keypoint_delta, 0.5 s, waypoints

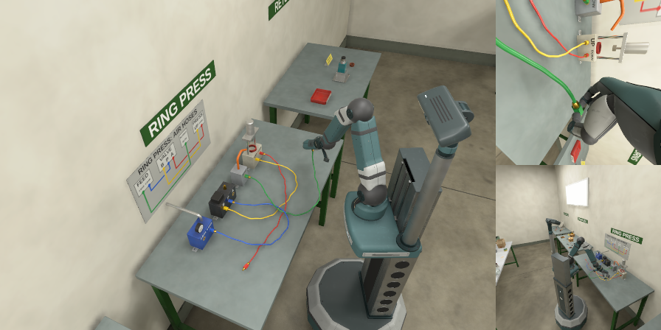R 265 1324 1476, 34 71 62, -92 13 36, 4, tips 18 34 106, 18 60 108, 7 46 62. Base. Camera 1473, -5 70 72, 100 7 0

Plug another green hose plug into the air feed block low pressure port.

R453405428479509502485510492t503524484i506476481m500501500 B500500500
